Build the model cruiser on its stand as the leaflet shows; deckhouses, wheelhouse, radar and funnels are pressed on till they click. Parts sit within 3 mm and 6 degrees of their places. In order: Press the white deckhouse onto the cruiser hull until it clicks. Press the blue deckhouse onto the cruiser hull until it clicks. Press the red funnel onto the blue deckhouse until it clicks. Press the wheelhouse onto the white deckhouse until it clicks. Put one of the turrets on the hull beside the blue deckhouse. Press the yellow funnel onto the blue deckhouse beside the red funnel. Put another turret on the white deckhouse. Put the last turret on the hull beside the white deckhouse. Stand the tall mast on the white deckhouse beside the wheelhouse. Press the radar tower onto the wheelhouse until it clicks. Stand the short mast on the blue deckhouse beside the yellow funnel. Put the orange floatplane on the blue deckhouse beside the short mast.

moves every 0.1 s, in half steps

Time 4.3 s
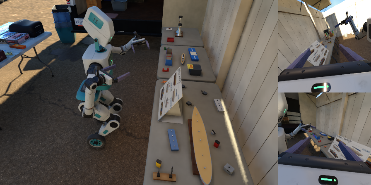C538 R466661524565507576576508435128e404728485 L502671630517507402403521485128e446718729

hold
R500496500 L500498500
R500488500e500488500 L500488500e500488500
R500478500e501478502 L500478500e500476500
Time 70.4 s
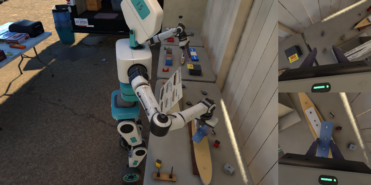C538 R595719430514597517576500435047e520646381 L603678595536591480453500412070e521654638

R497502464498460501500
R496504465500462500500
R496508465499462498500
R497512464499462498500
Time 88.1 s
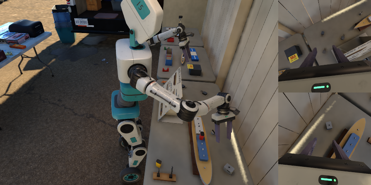C538 R625724417513591461407498465070e554649404 L603678595536591480453500412070e521654638

R504542421500464497500
R498542423502464499500
R498544426502466499500
R501548439500474500500
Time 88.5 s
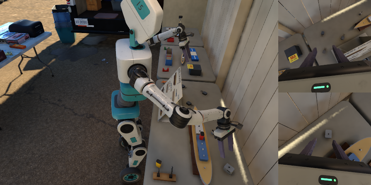C538 R626733400524591467419500441070e544650395 L603678595536591480453500412070e521654638

R504546454499484498500
R506536472499492498500
R505524486
hold
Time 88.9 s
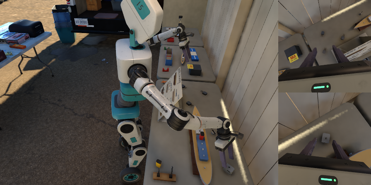C538 R627742393527591468424500435070e542652394 L603678595536591480453500412070e521654638

hold
R501500502
hold
R500502500500500500492
R499512493500502500500
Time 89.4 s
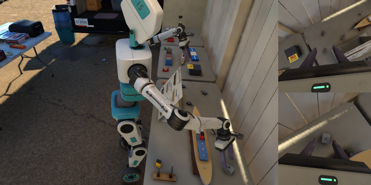C538 R627742393527591468424500435070e542652394 L603678595536591480453500412070e521654638

R500524487500504500500
R506536485
R509542483499502498500e515514516
R509536485499502498500
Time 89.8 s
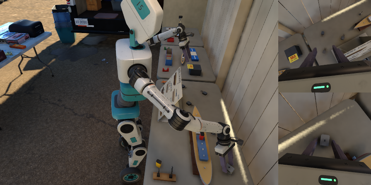C538 R628750389526591467423499437062e545655397 L603678595536591480453500412070e521654638

R508522491
R502512496
hold
hold
R500498500500500500464
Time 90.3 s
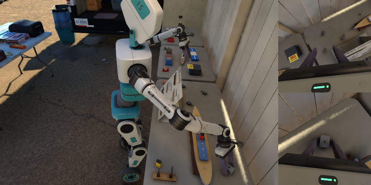C538 R629752388526591467422500437062e546657398 L603678595536591480453500412070e521654638

hold
hold
hold
hold
